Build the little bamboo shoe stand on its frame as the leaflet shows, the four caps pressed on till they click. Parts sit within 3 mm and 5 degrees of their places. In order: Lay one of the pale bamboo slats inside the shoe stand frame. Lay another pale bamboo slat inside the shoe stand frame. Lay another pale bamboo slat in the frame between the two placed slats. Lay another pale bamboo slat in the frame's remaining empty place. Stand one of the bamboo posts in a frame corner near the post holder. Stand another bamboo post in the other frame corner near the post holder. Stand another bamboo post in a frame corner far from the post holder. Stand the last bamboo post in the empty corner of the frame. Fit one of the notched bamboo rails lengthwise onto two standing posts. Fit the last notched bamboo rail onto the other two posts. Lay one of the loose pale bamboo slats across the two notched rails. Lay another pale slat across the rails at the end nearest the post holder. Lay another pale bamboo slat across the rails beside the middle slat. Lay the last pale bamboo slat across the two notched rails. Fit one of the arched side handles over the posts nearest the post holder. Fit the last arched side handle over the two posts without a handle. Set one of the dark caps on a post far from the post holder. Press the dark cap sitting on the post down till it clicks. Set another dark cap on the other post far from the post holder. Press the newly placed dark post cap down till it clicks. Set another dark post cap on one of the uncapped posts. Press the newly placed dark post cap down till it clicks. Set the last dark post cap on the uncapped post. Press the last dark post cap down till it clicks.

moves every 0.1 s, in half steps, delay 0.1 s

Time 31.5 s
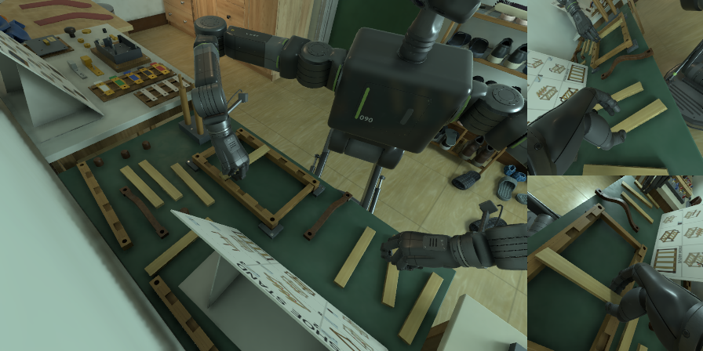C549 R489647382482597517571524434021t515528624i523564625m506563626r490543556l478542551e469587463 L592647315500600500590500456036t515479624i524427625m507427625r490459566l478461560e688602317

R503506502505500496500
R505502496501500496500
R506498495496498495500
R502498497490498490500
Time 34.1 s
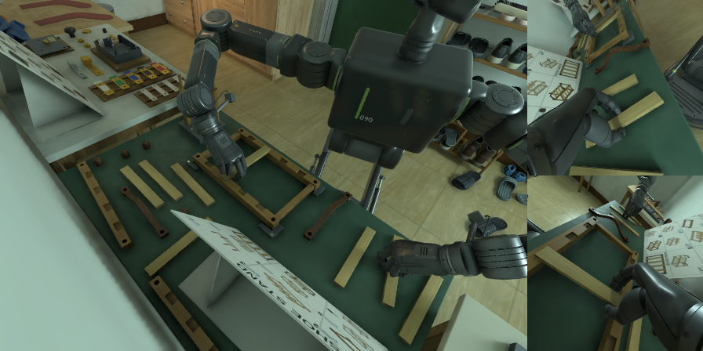C549 R488649382502600501574499433035t515522624i524572625m506572625r490541562l478539557e473585470 L592656315500600500590500456024t515474624i524435626m507435626r490459566l478461560e688606318

Rr500500502 Lt500496499i500502499m500501499
Rr500500502 Lt501491498i499502499m500503499r500500497l501500498
Rr500500502l500500501 Lt501488497i499503498m499504498
Lr500500497l501499497
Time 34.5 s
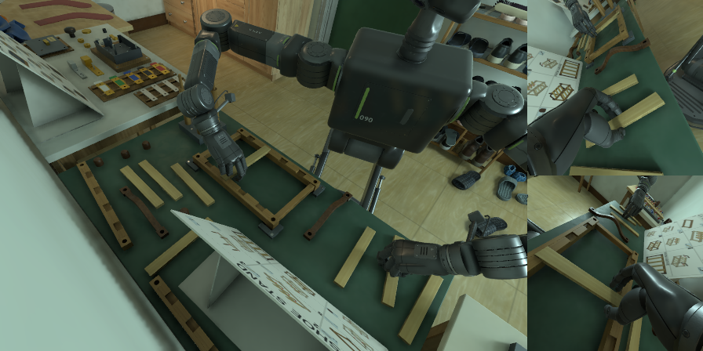C549 R488649382502600501574499433035t515522624i524572625m506572625r490541564l479539559e473586470 L593656315500600500590500456022t515473624i524435626m507435625r490459564l479461558e688606318

Li499506499m500505498r500500497l501500497
Rr500499501
Lr500500497l500500498
hold
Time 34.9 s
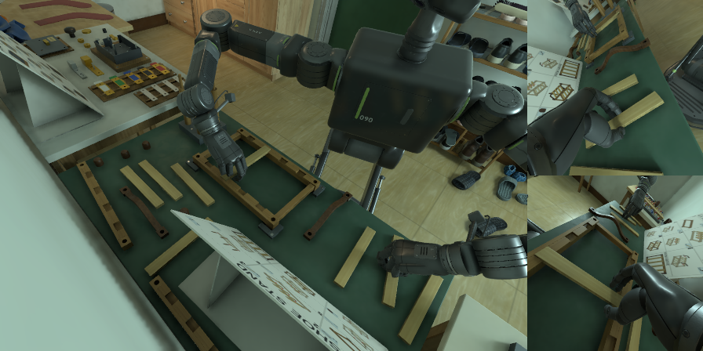C549 R488649382502600501574499433035t515522624i524572625m506572625r490540566l478539559e473585470 L592656315500600500590500456022t515472624i523436626m507436625r491460561l479461555e688606318

L503500500r500500497l500500498
hold
L504500498r499499497l500499498
hold
hold
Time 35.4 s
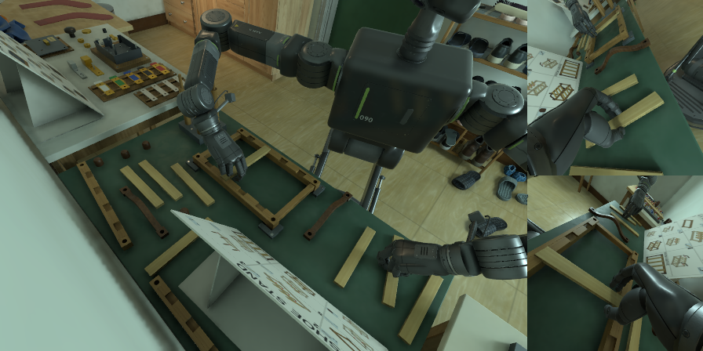C549 R488649382502600500574499433035t515522624i524572625m506572625r490540566l478539559e473585470 L593656315500600500590500456022t515472624i523436626m507436625r490459558l479460553e688606318

Lr500499499l500499499
hold
R503492500 L500496500
R503482500 L500488500r500499499l500499499
R500464497 L496476505
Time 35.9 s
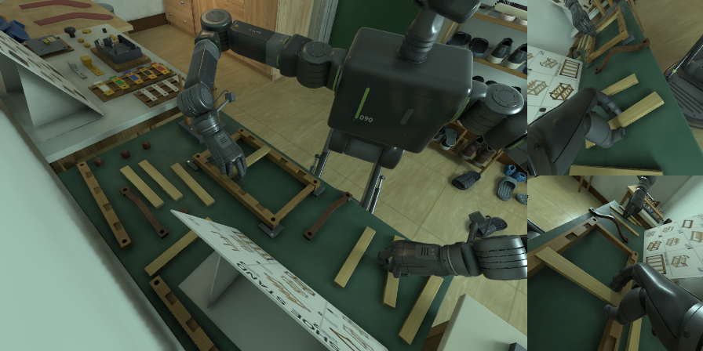C549 R488647382502600500574499433035t515522624i524572625m506572625r490540566l478539559e473585471 L593655314500600500590500456022t515472624i523436626m507436625r490458556l478459551e688605318

R494442491 L489466512498502499500
R487422478 L469462524497504498500
R478406463 L445462539496508495500
R469402451500498500500 L427464553495510494500e420484459
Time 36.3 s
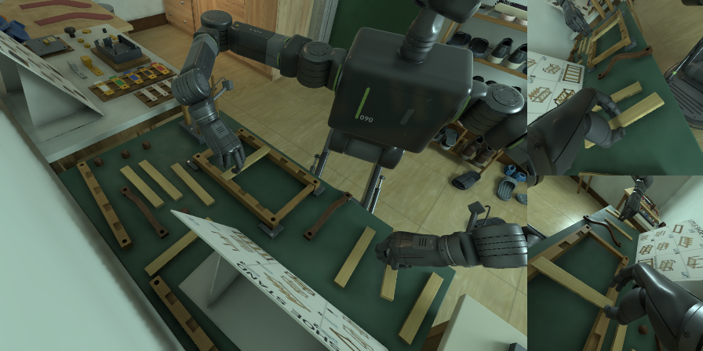C549 R486633378502600500574499433035t515522624i524572625m506572625r490540566l478539559e471586468 L587648319502600498588498453022t515472624i523436626m507436625r490457556l478458551e682604314

R464402442 L418466561495510494500
R462408434 L415468566495510494500
R462416431 L414470567495510494500
R460426424500500503500 L414472570493512492500
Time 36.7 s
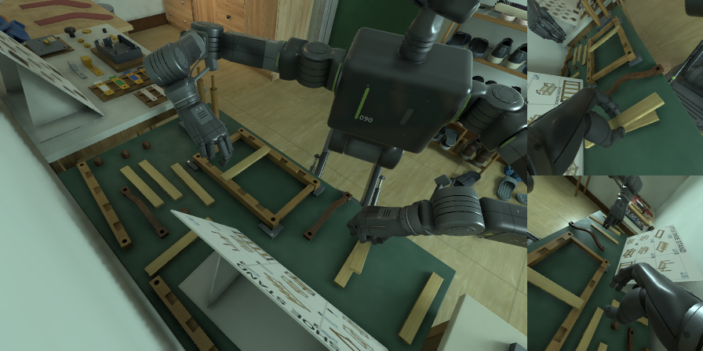C549 R478615365502600500574498433035t515522624i524572625m506572625r490540566l478539559e465588451 L569642331507600494584491447022t515472624i523436626m507436625r490457556l478458551e661601307

R457442417e482490395 L414476570495512494500e374474487
R460468414e488486398 L414480573495512494500
R461496415499498502500 L414482573494510495500
R465532418 L416488574494510495500
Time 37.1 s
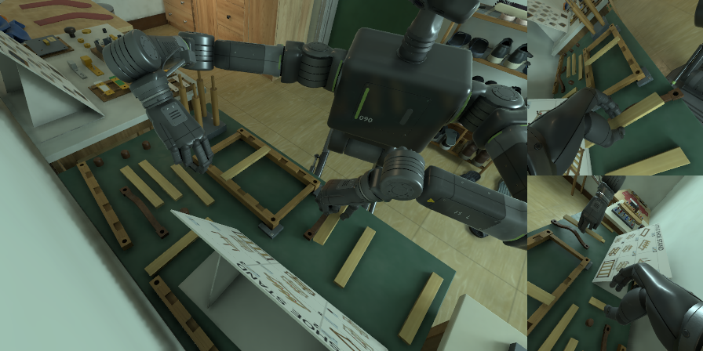C549 R469608348502600501575499434035t515522624i524572625m506572625r490540566l478539559e462586431 L552639345512599489579484441022t515472624i523436626m507436625r490457556l478458551e635596305

R467560422 L415492576494510495500
R471582430 L416502574492510494500
R473592439 L419512569494510495500e389488546
R477598445499500504500 L428518561495510496500
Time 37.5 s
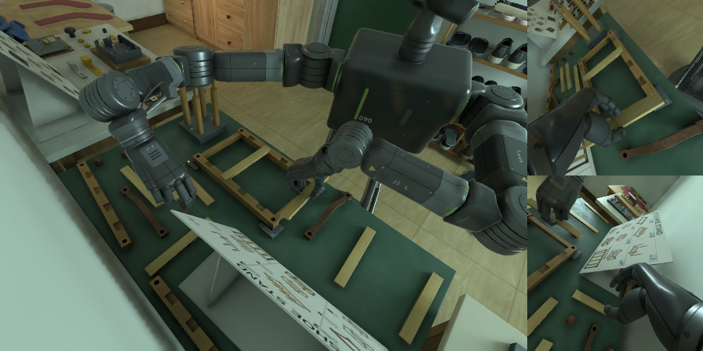C549 R462623333502600501575499434035t515522624i524572625m506572625r490540566l478539559e463590417 L534639360516597484574478437022t515472624i523436626m507436625r490457556l478458551e611593313

R480600450 L441520548495508496500
R484592458 L459520534496506499500
R485578466 L473514519497504500500
R490556477 L487508510
